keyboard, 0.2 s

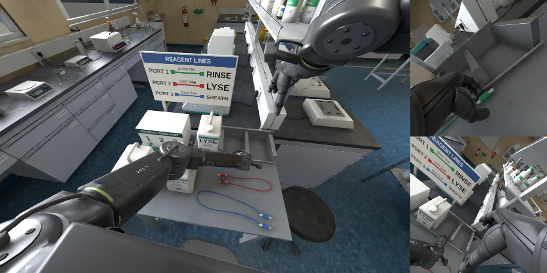R 178 200 303, 0 100 0, 20 0 98, 81, tips 13 -10 103, 18 89 104, 3 90 105, -11 90 102, -24 88 86. L 193 663 395, 7 100 3, -14 3 -99, 31, tips 13 -19 104, 20 -65 105, 5 -60 105, -8 -34 55, -18 -33 50. Base. Camera 688, 0 75 66, 100 0 0

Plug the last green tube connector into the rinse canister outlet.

L> f2 s4 x13 index 1 2 0
